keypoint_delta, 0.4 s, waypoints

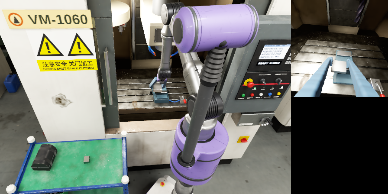R 149 1141 1514, -4 77 63, 100 0 6, 79. Camera 2137, 2 65 76, 100 -3 0

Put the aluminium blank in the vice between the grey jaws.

R537519557518498499470498502
